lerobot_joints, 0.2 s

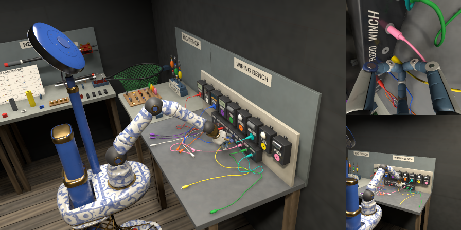R joints 1 40 -11 90 62 27 126, 717 -29 864, 59 21 -78, -80 15 -57, 1, tips 0 -9 131, 8 1 135, -8 1 135. Torso joints 439. Base. Camera -45 -1334 1930, 28 83 -49, 92 -37 -10
{"j1.pos": 1.4, "j2.pos": 39.8, "j3.pos": -11.1, "j4.pos": 90.2, "j5.pos": 61.6, "j6.pos": 27.2, "j7.pos": 126.4, "grip.pos": 1, "thumb_x.pos": 0.0, "thumb_y.pos": -9.2, "thumb_z.pos": 130.6, "index_x.pos": 8.2, "index_y.pos": 0.7, "index_z.pos": 134.7, "middle_x.pos": -7.9, "middle_y.pos": 0.8, "middle_z.pos": 134.9, "t1.pos": 439.1, "forward.pos": 0.0, "left.pos": 0.0, "turn_left.pos": 0.0}

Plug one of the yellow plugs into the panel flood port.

{"j1.pos": 1.3, "j2.pos": 40.0, "j3.pos": -11.2, "j4.pos": 89.9, "j5.pos": 61.5, "j6.pos": 27.3, "j7.pos": 126.5, "grip.pos": 0, "thumb_x.pos": 0.0, "thumb_y.pos": -3.2, "thumb_z.pos": 127.0, "index_x.pos": -9.8, "index_y.pos": -5.4, "index_z.pos": 120.4, "middle_x.pos": 9.9, "middle_y.pos": -5.4, "middle_z.pos": 121.4, "t1.pos": 439.1, "forward.pos": 0.1, "left.pos": 0.0, "turn_left.pos": 0.0}
